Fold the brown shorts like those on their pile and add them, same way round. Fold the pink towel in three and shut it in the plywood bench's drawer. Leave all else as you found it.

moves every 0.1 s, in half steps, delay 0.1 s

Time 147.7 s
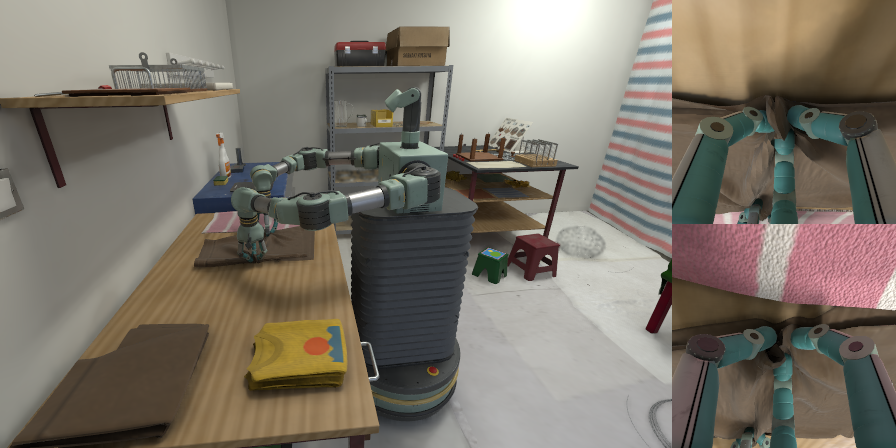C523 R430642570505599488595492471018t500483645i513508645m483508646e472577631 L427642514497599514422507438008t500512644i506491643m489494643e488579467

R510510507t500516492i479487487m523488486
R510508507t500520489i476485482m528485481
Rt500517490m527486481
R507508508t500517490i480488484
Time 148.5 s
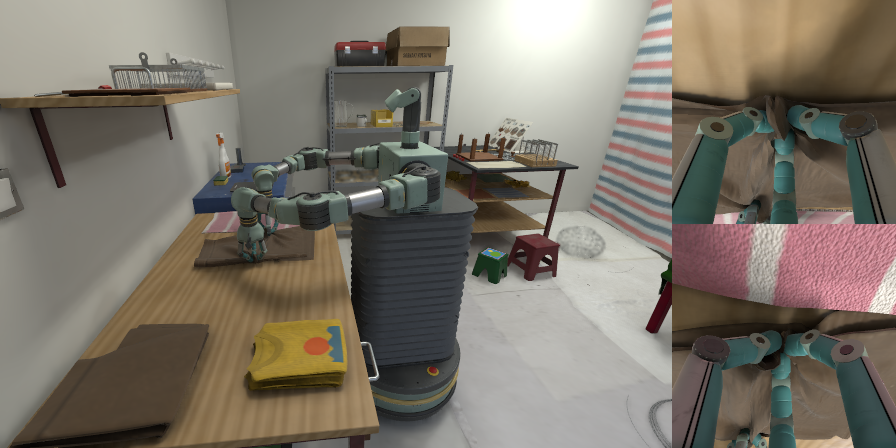C523 R432643571505599488595492471004t500490643i505504641m487503643e473577633 L427642514497599514422507438008t500512644i506491643m489494643e488579467

R509510509i481487484
R508510511
R508508511
Rm527489482
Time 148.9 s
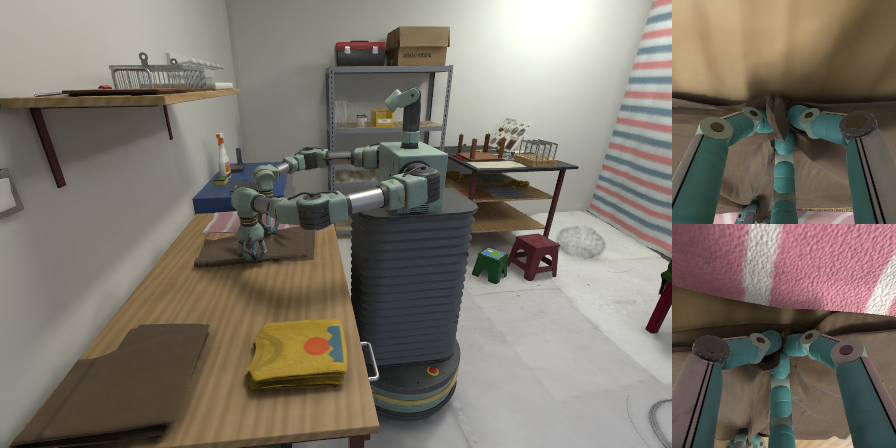C523 R432643571505599488595492471004t500490643i505504641m487503643e473577634 L427642514497599514422507438008t500512644i506491643m489494643e488579467

R506510510
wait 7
R503506506 L503506495
R504502505 L503500495
R505496503 L503496495
R505490503t500517490 L503490495
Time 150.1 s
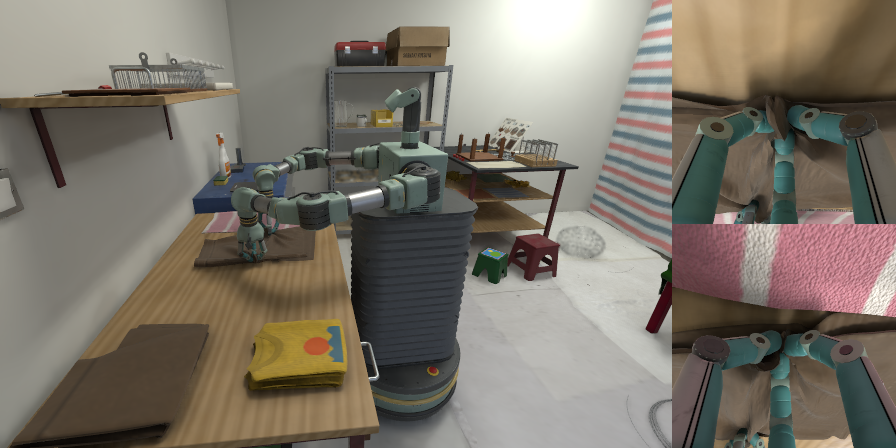C523 R432642572505599488595492471004t500489643i505504641m487503643e473577634 L427642514497599514422507438008t500512644i506491643m489494643e488579467

R504484502 L505484494
R502480501i480487484 L505480494
R499476497 L503476495
R495472497 L503474495
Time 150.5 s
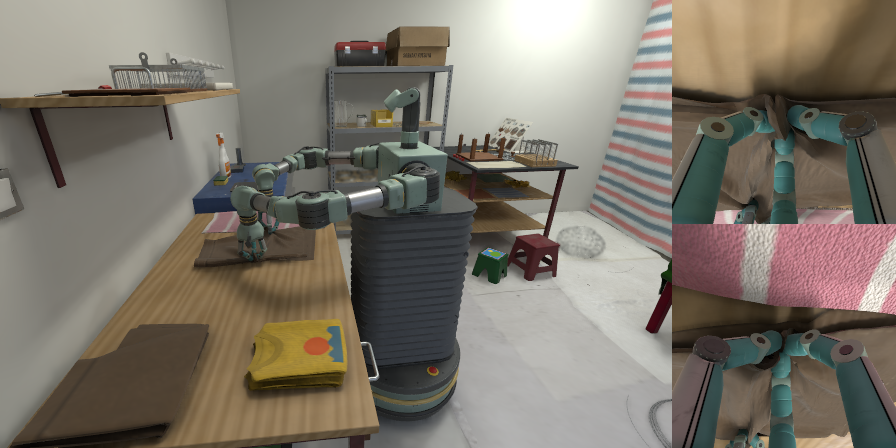C523 R432641572506599488595491471003t500490643i505504642m489503643e473575634 L428640514498599514422507438007t500512644i506491643m489494643e488578467

R493472496 L503472495
R490472497 L503474495
R490476497 L504476497
R490478497 L504478497
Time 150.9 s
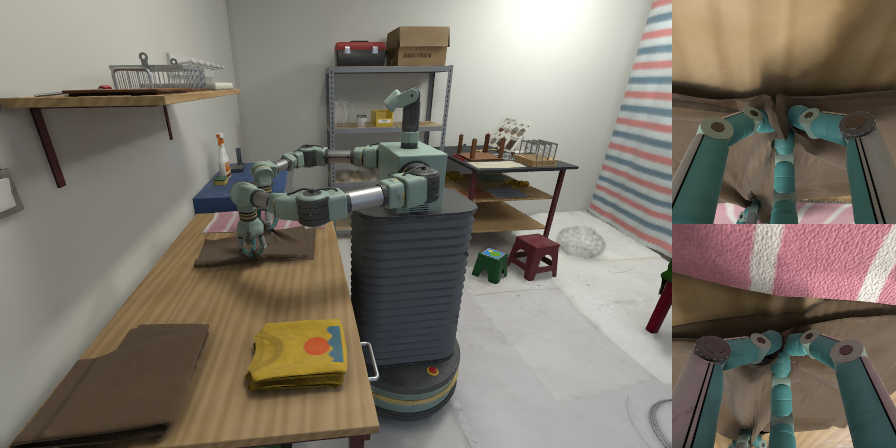C523 R431637571506599488595491471003t500490643i505504642m489503643e473573632 L428637514498599514422507438007t500512644i506491643m489494643e488575466

R490480497 L504480497
R490482497 L504482497
R495486497
hold
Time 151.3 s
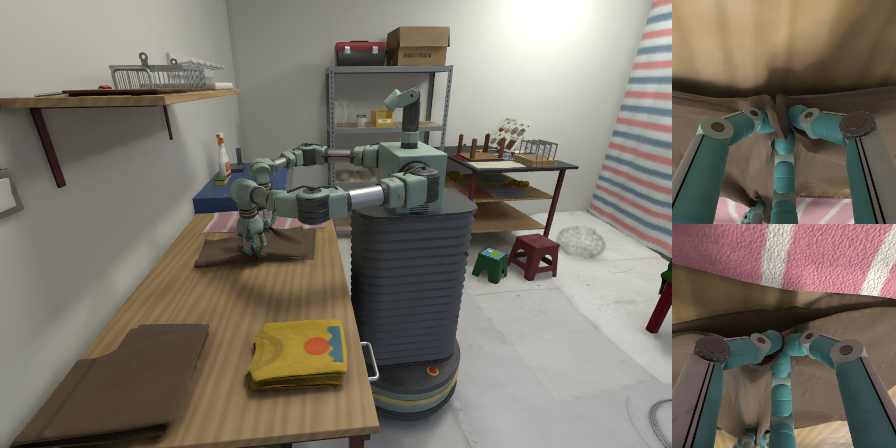C523 R429635570506599489595491471003t500490643i505504642m489503643e472571630 L428634514498599514422507437007t500512644i506491643m489495643e488574466

hold
R502496501
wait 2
R499498493
R498500486
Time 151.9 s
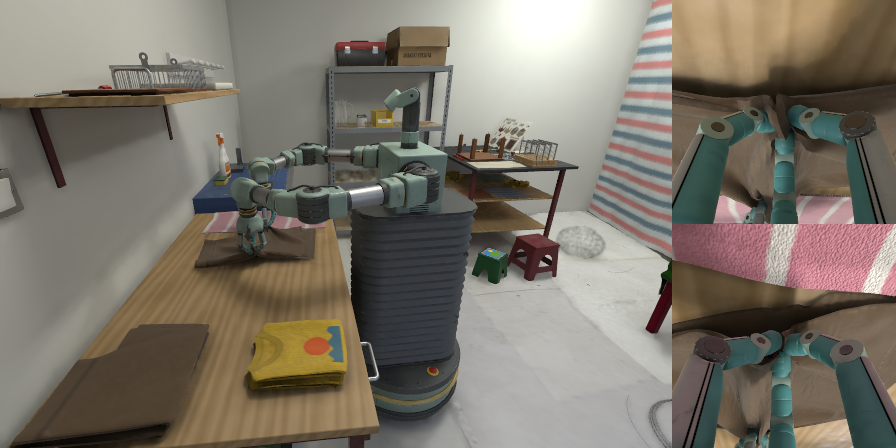C523 R429634570506599489595491471003t500490643i505504642m489503643e472571630 L428634514498599514422507437007t500512644i506491643m489495643e488574466

R498502478
R498504478m525489482
R496504478t500517489 Lm524513483
R497504480
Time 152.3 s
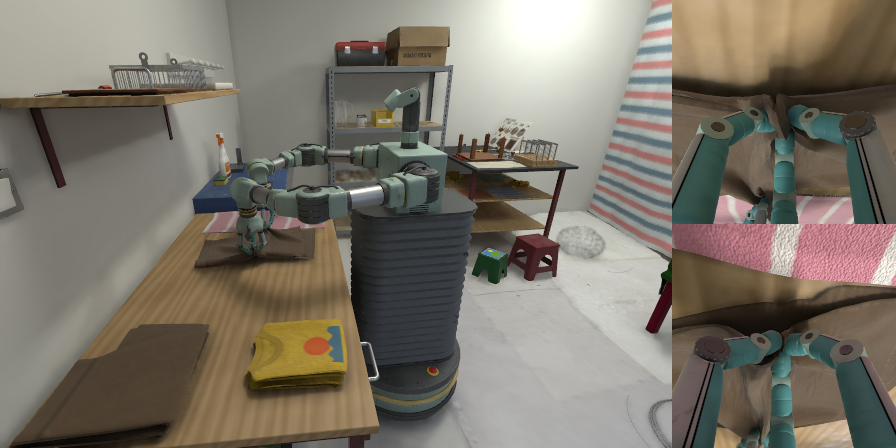C523 R428635567506599489595491471002t500490643i505504642m489502643e471572627 L428634514498599514422507437007t500512644i506491643m489495643e488574466

R496504482
R497506485 Lt500480488i479517482
R498508487 Lm524513482
R498508490
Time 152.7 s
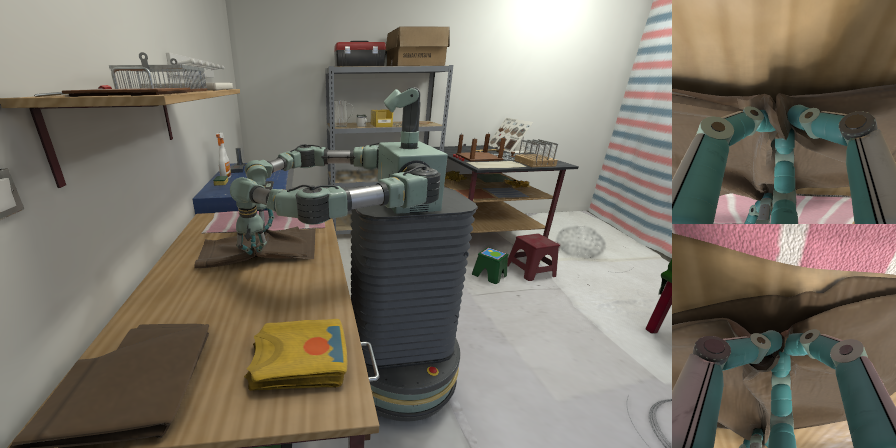C523 R427636564506599489595491471002t500490643i505504642m489502643e471572624 L428634514498599514422507437007t500512644i506492643m489495643e488574466

Rt500517490
Ri481487484m524490483
Rt500512494i486491491m518493489
Rt500499500i501499500m505501499
R503494499t500492503i511505504m495506503
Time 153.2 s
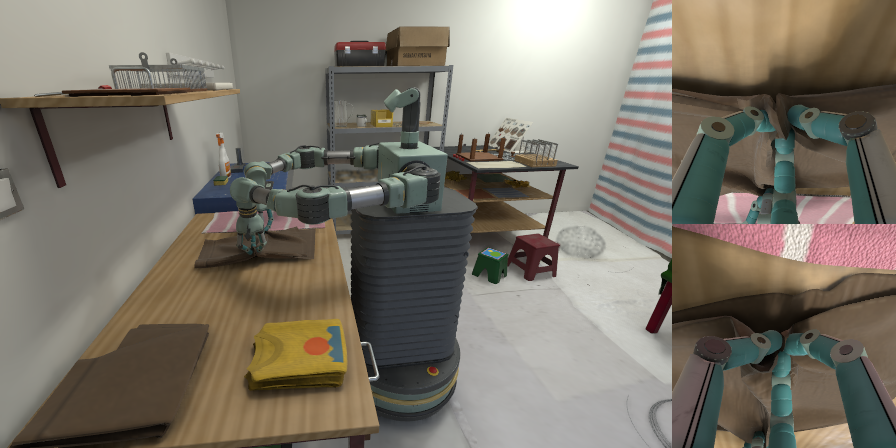C523 R426637564506599489595491471004t500489644i506505642m489503644e471573623 L428634514498599514422507437007t500512644i506492643m489495643e488574466

Rt500490503i513506504m493508503
R503492499t500488503i514507504m489509503
R503492499t500495501i507504502m494504501
R504492502t500495500i506503500m494503500
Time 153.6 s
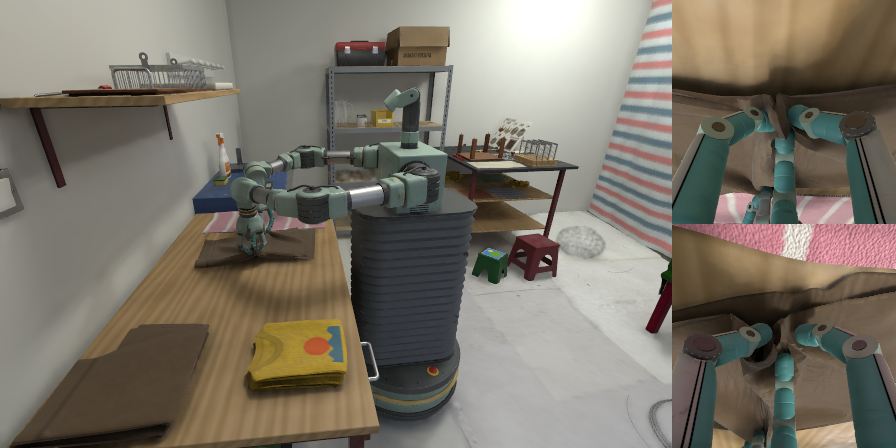C523 R426636564506599489595491471029t500477647i520511647m481512647e471573623 L428634514498599514422507437007t500512644i506492643m489495643e488574466

R504492502i503502500m497501500
R504492502t500494500i505503500m495503500
R502492501498500499500t500496500i503502500m497502500
R502492501496500500500t500494500i505503500m495503500
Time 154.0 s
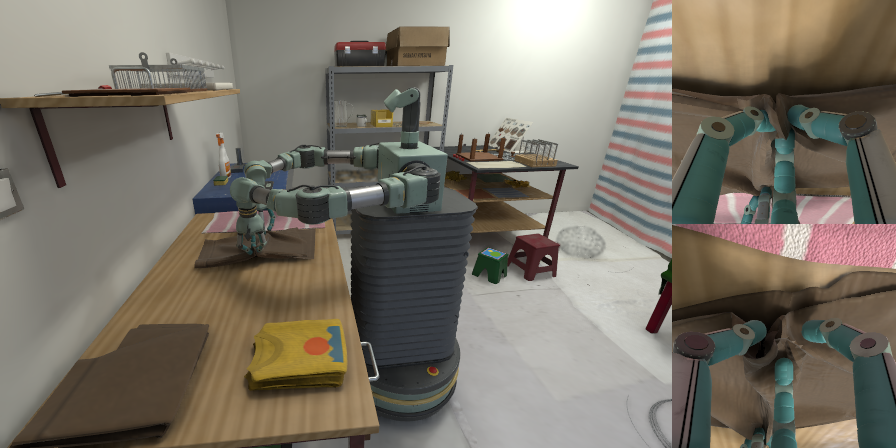C523 R427636564506599489595491471040t500472647i524514647m476514647e471572623 L428634514498599514422507437007t500512644i506492643m489495643e488574466

R502492501t500497500i503502500m497502500
R503492504493500501500t500494500i505503500m494503500
R503492504t500497500i503502500m497502500
R502492505493500501500t500494500i505503500m495503500
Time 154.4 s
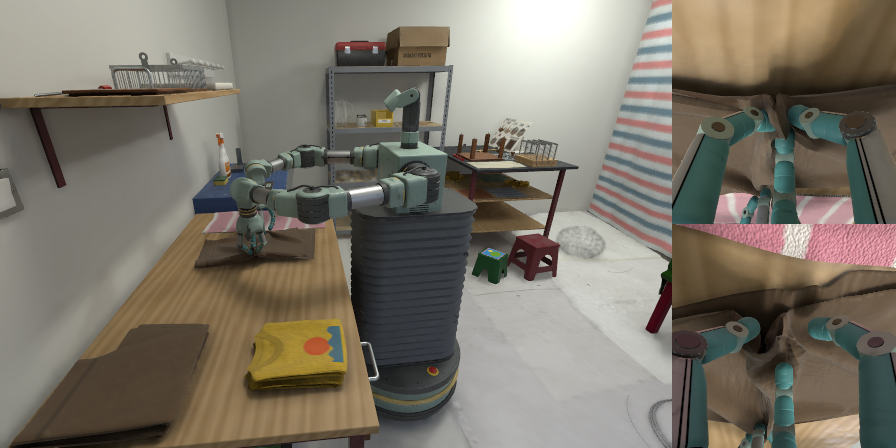C523 R426635564506599485595490471051t500466647i529517647m471517647e471573625 L428634514498599514422507437007t500512644i506492643m489495643e488574466

R502494505t500497500i503502500
R502494505493500501500t500495500i505503500m495503500
R502494505i503502500m497502500
R501492507494500499500t500495500i504502500m496502500
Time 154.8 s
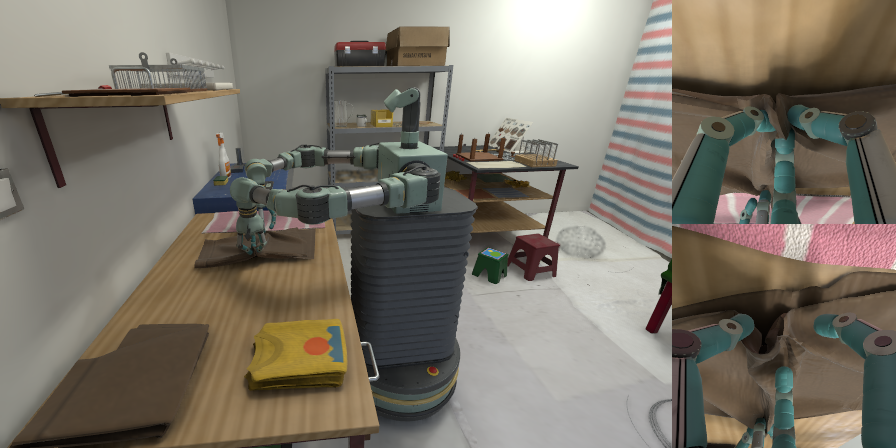C523 R426634565505598482595490471062t500461647i534520647m466520647e471573627 L428634514498599514422507437007t500512644i506492643m489495643e488574466

R502492505496500500500
R502492505496500500500t500496500i504502500m496502500
R502494505496500500500
R501494507496500500500t500496500i504502500m496502500
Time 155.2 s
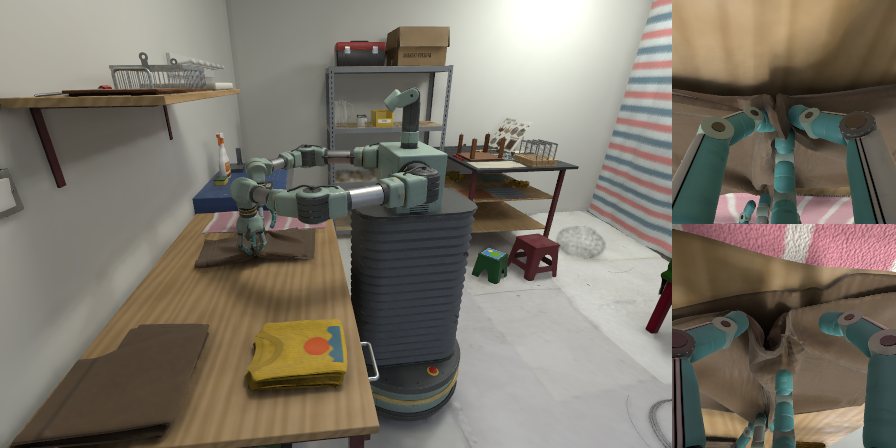C523 R426633565506598480595489472071t500456647i537521647m463522647e472573629 L428634514498599514422507437007t500512644i506492643m489495643e488574466

R501494507496500500500i503502500m497502500
R501494507496500500500t500497500i503502500m497502500
R502494505496500500500t500498500
hold
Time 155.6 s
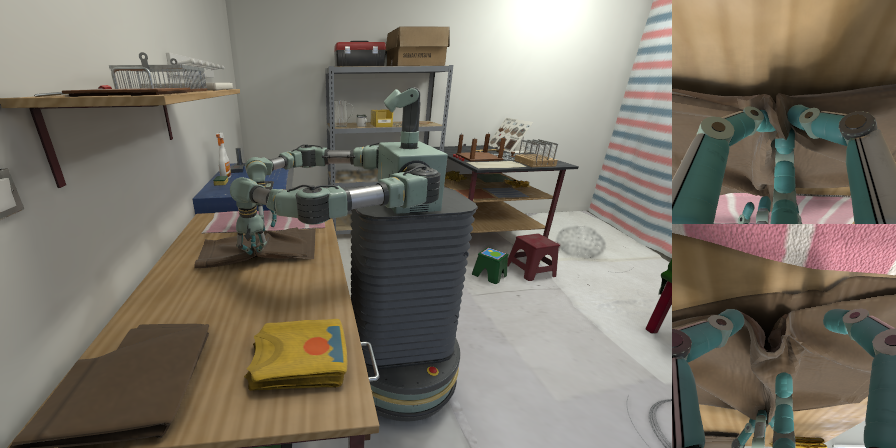C523 R426633567506597477595488472078t500453647i541523647m459523647e472574630 L428634514498599514422507437007t500512644i506492643m489495643e488574466

hold
hold
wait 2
R506502501499496502500t500499500i501501500m499501500
R508506502499494502500t500498500i502501500m498501500
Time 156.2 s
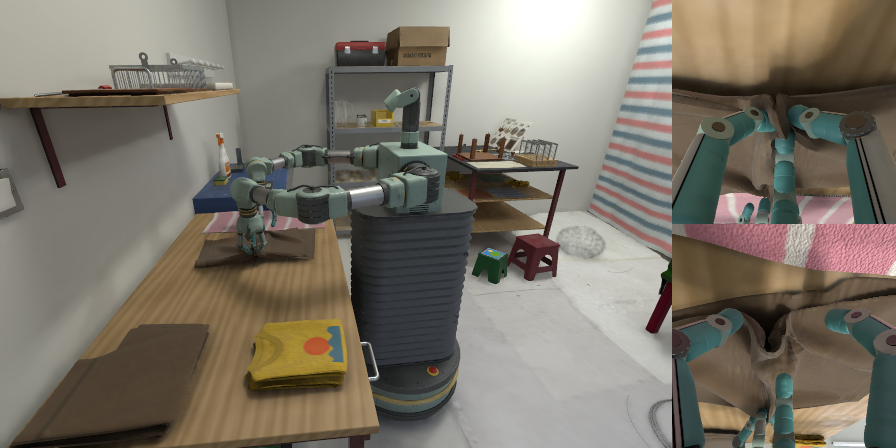C523 R426633567506597477595488473079t500452647i541524647m459524647e472574631 L428634514498599514422507437007t500512644i506492643m489495643e488574466

R512512502500490500500
R512514502500488500500t500498500i502501500
R512516502500488500500
R511518501500486500500m499501500
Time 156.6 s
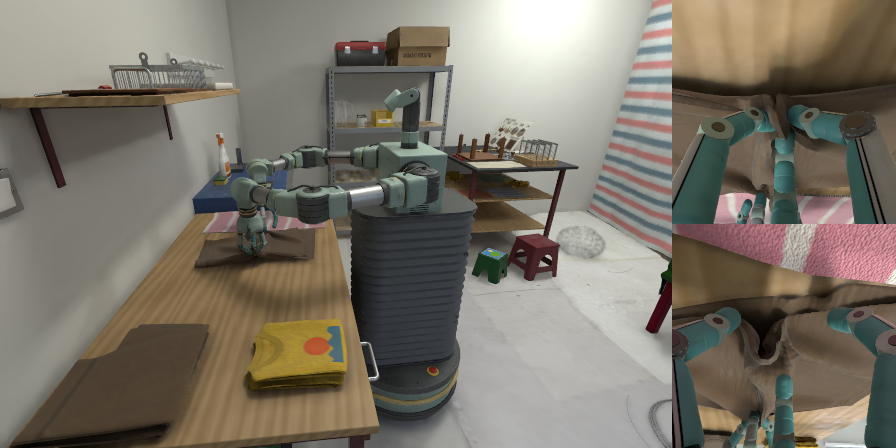C523 R427635567507597477597488478083t500450647i543525647m457525647e473575631 L428634514498599514422507437007t500512644i506492643m489495643e488574466

R509518500500488500500
R508518497500490500500
R507516495
R505512494
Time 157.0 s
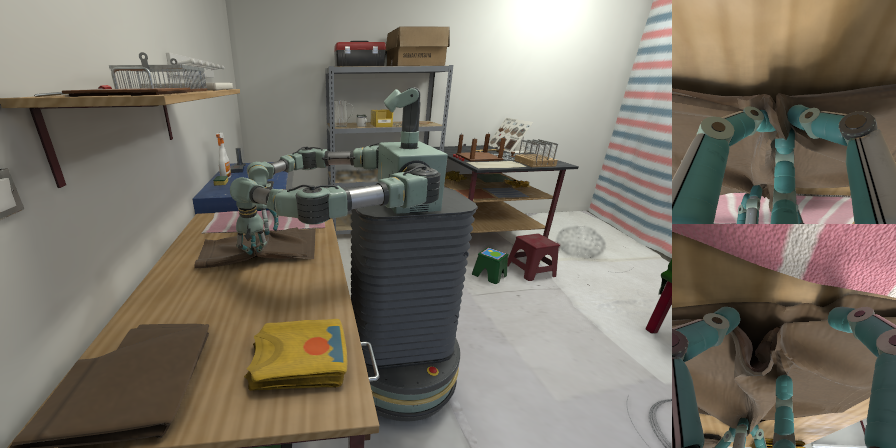C523 R428638567508597477598488483084t500450647i543525647m457525647e473577631 L428634514498599514422507437007t500512644i506492643m489495643e488574466

R505506494
hold
hold
R503498499
